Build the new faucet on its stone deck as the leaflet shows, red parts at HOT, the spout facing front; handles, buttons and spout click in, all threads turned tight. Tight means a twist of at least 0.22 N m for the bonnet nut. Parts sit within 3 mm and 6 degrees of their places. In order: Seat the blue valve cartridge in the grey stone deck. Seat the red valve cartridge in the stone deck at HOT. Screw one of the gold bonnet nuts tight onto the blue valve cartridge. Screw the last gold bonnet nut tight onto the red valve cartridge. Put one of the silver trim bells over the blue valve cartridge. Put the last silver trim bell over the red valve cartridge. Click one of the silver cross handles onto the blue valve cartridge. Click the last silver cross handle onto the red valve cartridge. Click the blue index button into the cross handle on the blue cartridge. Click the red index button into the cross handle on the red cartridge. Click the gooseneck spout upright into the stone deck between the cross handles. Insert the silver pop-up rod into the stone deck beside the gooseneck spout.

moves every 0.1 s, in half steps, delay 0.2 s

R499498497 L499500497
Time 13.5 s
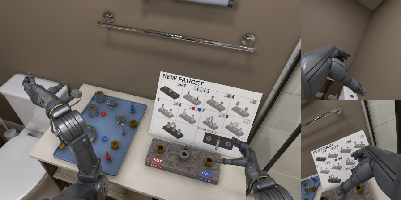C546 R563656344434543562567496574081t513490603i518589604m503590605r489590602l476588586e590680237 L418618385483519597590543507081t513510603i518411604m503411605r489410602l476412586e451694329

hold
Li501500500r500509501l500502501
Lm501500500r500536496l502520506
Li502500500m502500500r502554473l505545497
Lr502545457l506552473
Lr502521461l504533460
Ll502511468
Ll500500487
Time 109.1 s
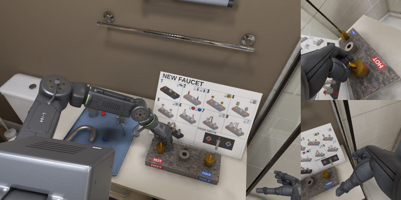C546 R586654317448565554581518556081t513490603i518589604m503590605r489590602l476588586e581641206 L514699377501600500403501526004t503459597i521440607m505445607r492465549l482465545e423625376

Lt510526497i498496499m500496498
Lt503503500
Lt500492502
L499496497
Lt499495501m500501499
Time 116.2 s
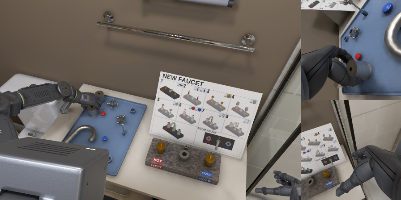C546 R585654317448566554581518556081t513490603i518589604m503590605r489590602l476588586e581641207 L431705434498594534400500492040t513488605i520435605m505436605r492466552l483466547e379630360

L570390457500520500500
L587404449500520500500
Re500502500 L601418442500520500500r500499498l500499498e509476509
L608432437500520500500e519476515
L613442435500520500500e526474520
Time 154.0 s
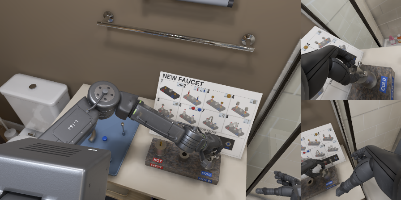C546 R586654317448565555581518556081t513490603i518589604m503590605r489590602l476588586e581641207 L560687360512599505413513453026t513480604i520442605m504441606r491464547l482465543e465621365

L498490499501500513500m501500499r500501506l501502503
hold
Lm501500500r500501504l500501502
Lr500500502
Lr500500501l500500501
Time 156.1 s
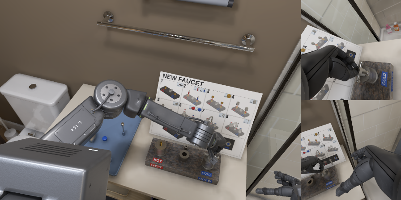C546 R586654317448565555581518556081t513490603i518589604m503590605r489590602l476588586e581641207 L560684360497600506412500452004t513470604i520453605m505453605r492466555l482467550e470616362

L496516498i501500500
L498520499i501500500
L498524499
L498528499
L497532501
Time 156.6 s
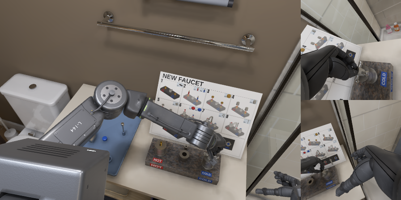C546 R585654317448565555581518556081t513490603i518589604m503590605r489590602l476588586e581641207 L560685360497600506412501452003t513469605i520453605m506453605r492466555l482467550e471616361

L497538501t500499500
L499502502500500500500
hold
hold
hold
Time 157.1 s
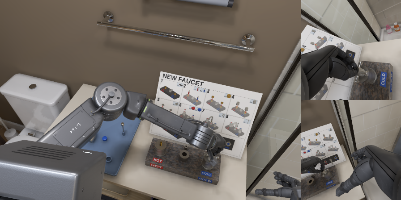C546 R585654316448565555581518556081t513490603i518589604m503590605r489590602l476588586e581641207 L560685359497600507412501452003t512468604i520453605m506453605r492466555l482467550e471617361

L494502499t502497499
Lt502496499
L492498503t502500499i500497500m500497500
L482478511500498500500t502507499i500491500m500491500
L462456525t501515499i500486500m500486500
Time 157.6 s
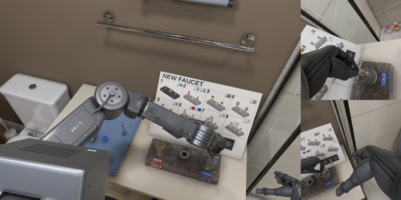C546 R586654317448565555581518556081t513490603i518589604m503590605r489590602l476588586e581641207 L561685360497600506412500452004t512469605i520453605m506453605r492466555l482467550e471617361

L433446546501496498500t500519500i500483500m499483500e435460532
L409450566501494498500t499519500i500482500m499482500e409460540
L391464580502494496500t499515501i500486500m500486500e395470543
L386474587501494498500t499509500e390478538
L383482588503494499500e387486532
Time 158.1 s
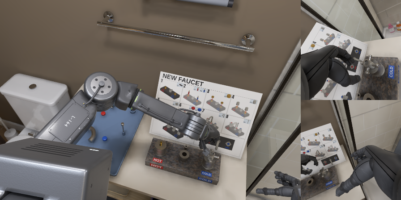C546 R586654317448565555581518556081t513490603i518589604m503590605r489590602l476588586e581641207 L552678366498600507413501450040t513487604i520434605m505434606r492466555l482467550e461611366

L383484588503494499500t500501500e385490525
L383490588503494499500e386498519
L383492588501494498500e389500511
L383496588501492498500e395504505
L383498588e397508499
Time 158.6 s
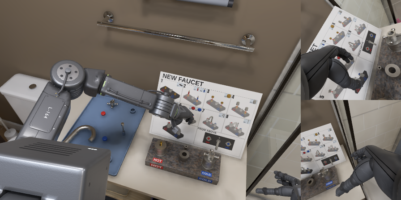C546 R586654317448565555581518556081t513490603i518589604m503590605r489590602l476588586e581641206 L529674385499600508416504447057t513496604i520426605m506426605r492466555l482467550e437608373

L383500588503494499500e401512495
L383504588503494499500e407514491
L384508586503492499500e415516488
L384510586501492498500e425516486
L386514587501492498500
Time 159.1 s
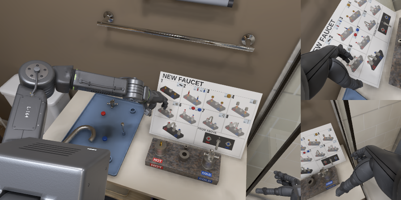C546 R586654317448565555581518556081t513490603i518589604m503590605r489590602l476588586e581641206 L506674404500600509418505443057t513496605i520426605m506426605r492466555l482467550e415609374

L386518587503494499500
L386522587503494499500
L386528587503494497500
L387534585503494497500e464526488
L390542582503494499500
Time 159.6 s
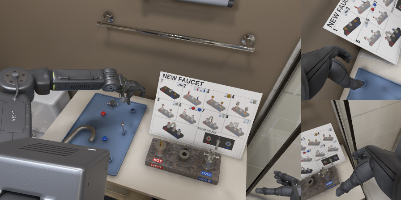C546 R585654317448565555581518556081t513490603i518589604m503590605r489590602l476588586e581641207 L483677423501599510421507439057t513496605i520426605m506426605r492466555l482467550e400614371

R499500497 L394552579503494499500
L400564575503492499500
L414582564503492497500
L430594552
L457594531503496499500
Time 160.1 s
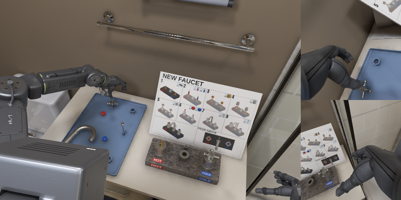C546 R585654317448565555581518556081t513490603i518589604m503590605r489590602l476588586e581641207 L461687440503599511424509436057t513496605i520426605m506426605r492466555l482467550e395621369

L477582516
L492554503
hold
hold
hold
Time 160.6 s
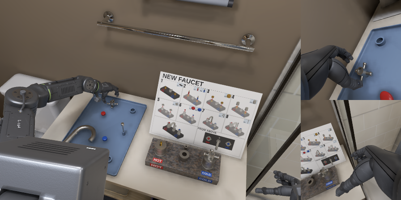C546 R585654317448566555581518556081t513490603i518589604m503590605r489590602l476588586e581641207 L452704448503599512426510434057t513496605i520426605m506426605r492466555l482467550e398632370

hold
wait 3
L502498496
hold
L502498496
hold
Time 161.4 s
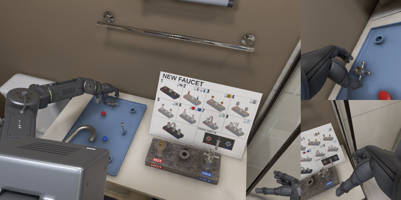C546 R585654317448566555581518556081t513490603i518589604m503590605r489590602l476588586e581641207 L452705448503599512426511434057t513496605i520426605m506426605r492466555l482467550e398633370

hold
L501500498i500501500m500501500
L503512499t500494500i500505500m500506500
L504526500t500490500m500507500
L504532500i500505500
L504530500t500496500i500505500m500505500
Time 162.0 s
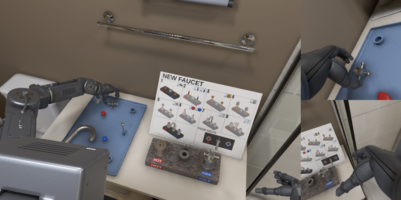C546 R585654317448566555581518556081t513490603i518589604m503590605r489590602l476588586e581641207 L453706448503599512426511434052t513493605i520429605m506429606r492466555l482467550e399633370

L501522498t500497500i500505500m500504500
L499514497t500496499i499502500m500503499
L499506497t500499500i500502500m500501500
Lt500496500i500503500m500503500
Lt500501500i500501500m500500501
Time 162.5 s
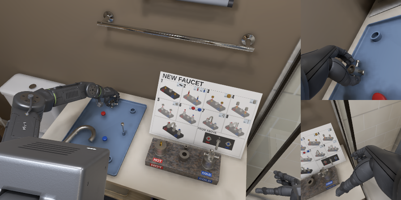C546 R585654317448565555581518556081t513490603i518589604m503590605r489590602l476588586e581641207 L453712448503599512426511434037t513485604i520435605m506436605r492466555l482467550e401637370

Lt500501500
Lm500499500
hold
Lt500495500i500505500m500506499
hold
Li500505500
Lt500496500i500505500m500505500
Lt500496500i500505500m500504500
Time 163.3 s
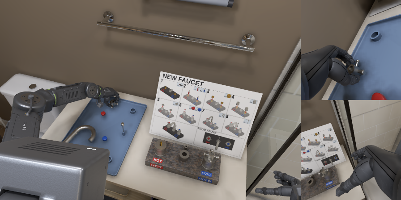C546 R585654317448565555581518556081t513490603i518589604m503590605r489590602l476588586e581641207 L453712448503599512426511434029t513482604i520439605m506440605r492466555l482467550e401638370

Lt500496500i500505500m500504500
Lt500498500i500505500m500505500
Lt500497499i500502499m500501499
Lt501489497i499504498m499504498r500500499l501500499
Lt502482495i499506498m499506497r500500497l501500498
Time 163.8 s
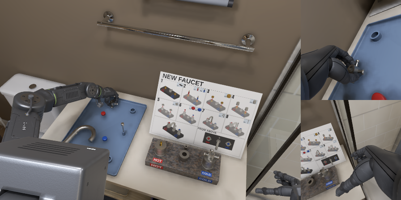C546 R585654317448565555581518556081t513490603i518589604m503590605r489590602l476588586e581641207 L453712448503599512426511434021t513479605i520445606m506445605r492466555l482467550e401637370

L499482497t502482494i499507498m499508497e499482502
L502452496t501483495i499508498l501500498
L507416490500504500500i499510497m500509496r500500498l501500498
L517388477500506500500r500500498
L530378459500508500500m500509496r500500498l500500498
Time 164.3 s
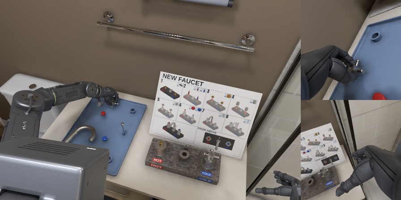C546 R585654317448566554581518556081t513490603i518589604m503590605r489590602l476588586e581641207 L453710448503599512426511434017t513475604i520445605m505445605r492466553l482467547e401635371

L544380441500508500500
L558392425500508500500r500500498l500500498e470436484
L570408413498508499500
L578424406498510499500e483464488
L583438399498510499500i499508498r500499498l500499499e494482495
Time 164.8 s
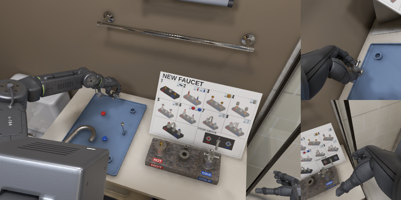C546 R585654317448565554581518556081t513490603i518589604m503590605r489590602l476588586e581641207 L460687440504599513423511438017t513476604i520447605m506446605r492466550l482467545e393622368

L587452395500510500500e501484498
L589462391500510500500
L592472390500510500500
L592480388498508499500
L592486388498508499500
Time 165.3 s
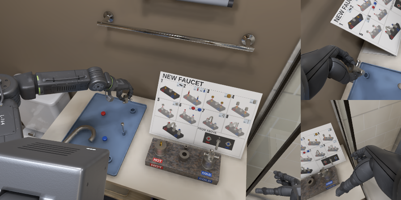C546 R585654317448566554581518556081t513490603i518589604m503590605r489590602l476588586e581641207 L476675420504599512419511443016t513476604i520447605m506446605r492465548l482466543e391616367

L592494388498510499500e555486523
L590500389500510500500e564488524
L590508389500510500500e576490526
L589516391501510498500e585502525
L587526395499508497500e588508524
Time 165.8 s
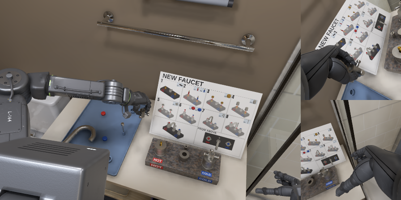C546 R586654317448566555581518556081t513490603i518589604m503590605r489590602l476588586e581641207 L495672397505599511415510448016t512476604i520447605m506446605r492465548l482466543e400613371

L571538411499508497500e581518519
L549548436
L525544463500504500500
L510528483
hold
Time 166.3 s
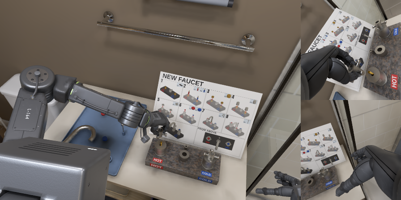C546 R586654317448565555581518556081t513490603i518589604m503590605r489590602l476588586e581641207 L512678377506599511413511453016t512476604i520447605m506446605r492465548l482466543e417615375

hold
hold
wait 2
L496500500
L495500502
hold
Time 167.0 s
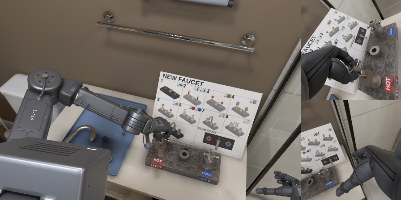C546 R586654317448565555581518556081t513490603i518589604m503590605r489590602l476588586e581641206 L513682375506599511412510453016t512476604i520447605m506446605r492465548l482466543e420617375

hold
hold
L496498498501500498500
L495498496505496494500
L494500495509490489500
L493500492513486486500
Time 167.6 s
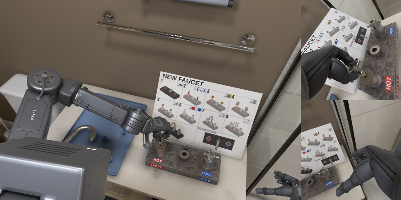C546 R586654317448565555581518556081t513490603i518589604m503590605r489590602l476588586e581641207 L513682375506599511412511453016t512476604i520447605m506446605r492465548l482466543e419617375

L493498492515486487500t503485495r500499499l500499500
L494502493511490490500
L497508497
L498512499
L498514499
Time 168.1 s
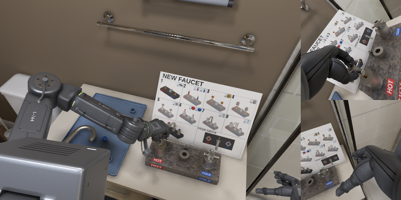C546 R586654317448565555581518556081t513490603i518589604m503590605r489590602l476588586e581641207 L512682374513597520418522448016t513476604i520447605m506446605r492464547l482465543e418622375

L498514499
L496514498
L498512499
L498512499
L498514499
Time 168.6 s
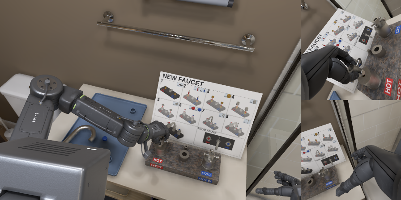C546 R586654317448565555581518556081t513490603i518589604m503590605r489590602l476588586e581641207 L512686374513597521418523447016t513476604i520447605m506446605r492464547l482465543e418624375

L496514498
L496514498
L498512499e506502501
L498512499
L498510499
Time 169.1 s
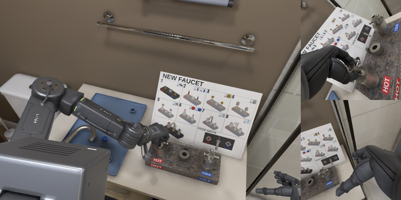C546 R586654317448565555581518556081t513490603i518589604m503590605r489590602l476588586e581641207 L512689374513597521418523448016t513476604i520447605m506446605r492464547l482465543e419626375

Lt501485496i498508497
L498498499
hold
hold
hold
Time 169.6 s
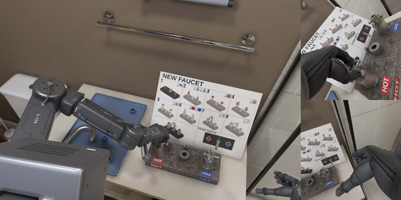C546 R586654317448565555581518556081t513490603i518589604m503590605r489590602l476588586e581641207 L512689374514597521418523448016t513476604i519447605m505446604r492464547l482465543e419626376

hold
hold
Lt501487496i499507498m500507498
L496498500t500494499i500503499m500503499
L496496498t500501500i500499500m500499500
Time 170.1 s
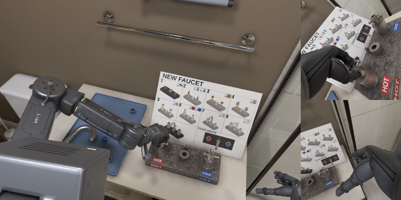C546 R586654317448565555581518556081t513490603i518589604m503590605r489590602l476588586e581641206 L512689374513597521418523448016t513476604i519447605m505446604r492464547l482465543e419626376

L498494499499500502500t500501500i500499500
L499488502491500509500t500502500i500498500m500498500
L501480503483500519500t500502500i500498500m500498500
L502474505478502525500t500503500i500496500m500497500
L503474503475502526500
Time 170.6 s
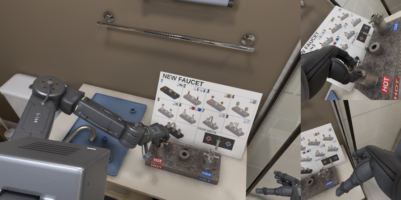C546 R586654317448565555581518556081t513490603i518589604m503590605r489590602l476588586e581641206 L512688374511598519417519447021t513479604i520445605m505444605r492464547l482465543e419625376

L502480501482502520500i500497500m500498500r500502502l500501503
Li500498500m500498500r500501505
Lr500501504l501502503
Ll501501504
Lr500500502
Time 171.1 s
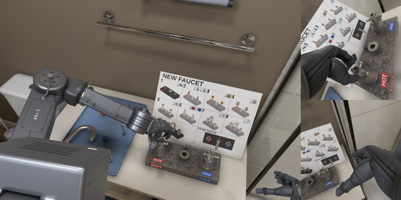C546 R586654317448565555581518556081t513490603i518589604m503590605r489590602l476588586e581641206 L513685374496600506415500447028t513481604i520441605m505441605r492466550l482466546e424617376

hold
L498498499t500495500i500505500m500504500r500500504l500500502
hold
Lt500495500i500505500m500504500
Lt500496500i500505500m500504500
Lt500496500i500505500m500504500
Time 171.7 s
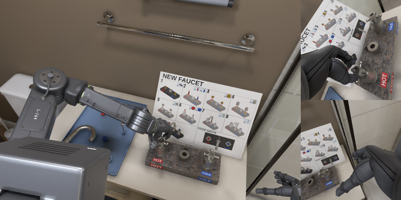C546 R586654317448565555581518556081t513490603i518589604m503590605r489590602l476588586e581641206 L513685374496600506415500447022t513478604i520444605m505443605r492466555l482467550e424617376

Lt500496500i500505500m500504500
Lt500496500i500505500m500504500
Lt500496500m500504500
Lt500498500i500501500m500502500
Lt500495498i500503499m500502499r500500499l500500499
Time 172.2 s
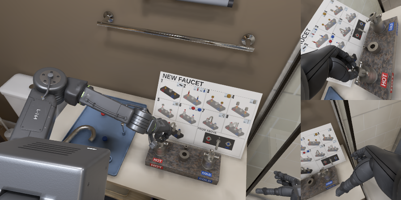C546 R586654317448565555581518556081t513490603i518589604m503590605r489590602l476588586e581641206 L513684374496600506415500447010t513472604i520451605m505449605r492466556l482467550e424617376

Lt500498500i500501500m500502500r499500500l500500499
Lt500496499i500502500m500502500
Lt501491497i499504498m500504498r500500498l500500498
Lt500501501i500499500m500501501r501500500l500500501
L498502499r500500501
L498506499
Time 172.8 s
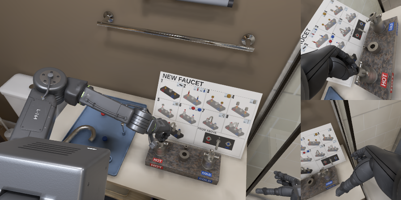C546 R586654317448565555581518556081t513490603i518589604m503590605r489590602l476588586e581641206 L513684374496600506415500447000t513464603i519456604m505454604r492466554l482467549e424617376

L496510498
L496514498
L496518498
L497522501t500501500
L497526501
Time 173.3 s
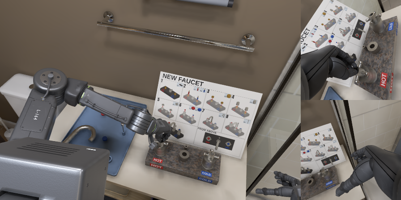C546 R585654317448565555581518556081t513490603i518589604m503590605r489590602l476588586e581641206 L513685374496600506415500447002t512467605i520453605m505453606r491466556l482467550e424617376

L497530501e504510502
L497534503t501501500e504512502
R498500504 L498502504500500500500
L497502503t501501501m500499500
hold
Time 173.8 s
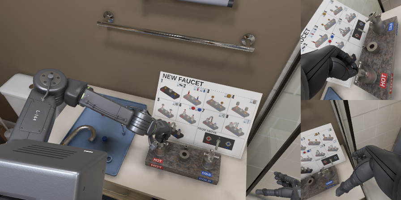C546 R585654316448565555581518556081t513490603i518589604m503590605r489590602l476588586e581641207 L513685374497600506415501447002t512468604i519453605m505454606r491466556l482467550e424618376

Lt501501501
Lt501500500
hold
L494500499t501503500i500498500m500498500
L478484505500504500500t501509500i500493500m500493500
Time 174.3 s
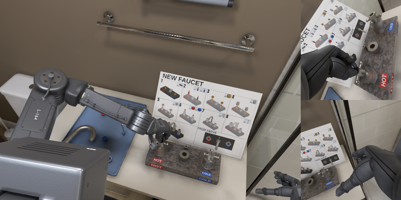C546 R586654317448565555581518556081t513490603i518589604m503590605r489590602l476588586e581641206 L513685374497600506415500447003t513468605i520453605m505453606r491466556l482467550e424617376

L457466511500508500500t500517500i500487500m500488500
L422458522502514501500t499519500i500484500m500484500
L390464529502518501500t499517500i500482500m500482500
L367478536504522502500t500511500i500487500
L361490540504524502500t500506500
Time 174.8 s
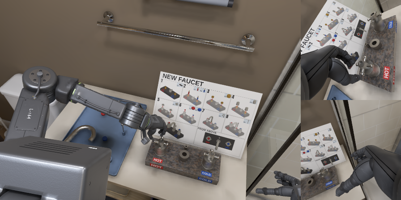C546 R586654317448565555581518556081t513490603i518589604m503590605r489590602l476588586e581641206 L505681377496600507413500451034t513485605i520438605m505438606r491466556l482467550e417615375

L358504541504524502500
L360514542504524502500
L361526540504524502500
L366538538504524502500
L374558535504526502500
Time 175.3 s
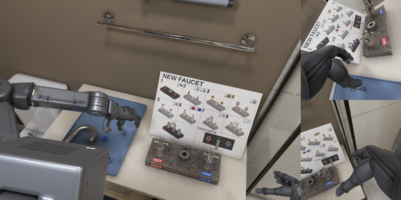C546 R585654317448565555581518556081t513490603i518589604m503590605r489590602l476588586e581641206 L477680386497599510406501466052t513493605i520428605m505429606r491466556l482467550e387618365

L384578533505526502500
L406598528505524502500
L427610520505522502500
L456606511505518502500
L476592505504514502500
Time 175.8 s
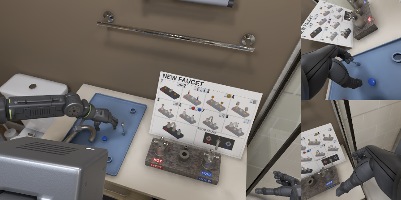C546 R585654317448565555581518556081t513490603i518589604m503590605r489590602l476588586e581641207 L454695394499599513401501483052t513494605i520428605m505428606r491466556l482467550e371625352

L491560500
hold
hold
L499500497
hold
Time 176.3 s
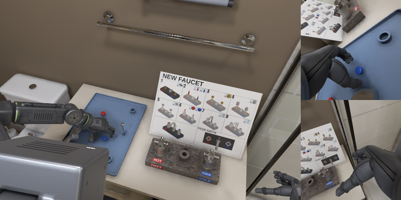C546 R585654317448566555581518556081t513490603i518589604m503590605r489590602l476588586e581641207 L449709395499599514400501491052t513494605i520428605m505428606r491466556l482467550e373627354

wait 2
L501500498
hold
L502498496
hold
L501498498
hold
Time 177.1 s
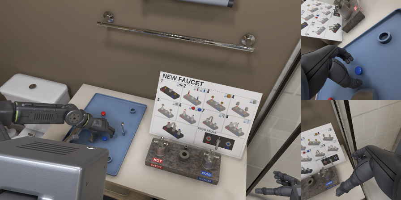C546 R585654317448565555581518556081t513490603i518589604m503590605r489590602l476588586e581641207 L450710395499599515400501491052t513494605i520428605m505428606r491466556l482467550e373627354

hold
L500510500t500495500i500505500m500505500
L502522501501500503500t500489500i500510500
L502526501i500505500m500505500
L500524500t500496500i500505500m500506500
L500516500i500501500m500502500e505512502
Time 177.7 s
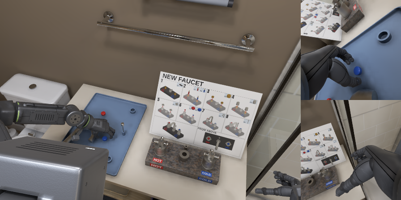C546 R585654317448566555581518556081t513490603i518589604m503590605r489590602l476588586e581641207 L450712395499599515400500491041t513487605i520435605m505433606r491466556l482467550e374627355

L499512497t500496499i500505500m500504499r500500499l501500499
Lt500499500i500502500m500502500
Lt500495499i500503499m500504499
Lt500501500i500499500m500501500
Li500499500r500500501l500500501
